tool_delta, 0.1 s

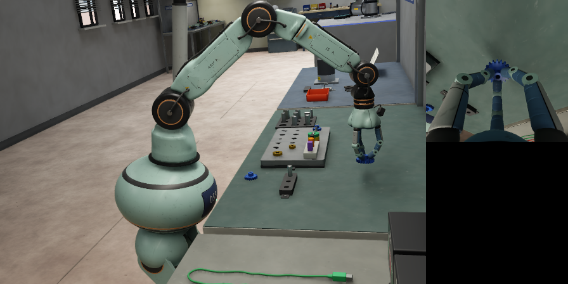R 416 514 1405, -1 100 -1, 15 -1 -99, 13, tips 0 -13 147, 14 8 147, -11 7 146. Base. Camera 572, -3 29 96, 99 11 0

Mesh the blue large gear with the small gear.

R500446495500500494487t500509496i488492493m510495495
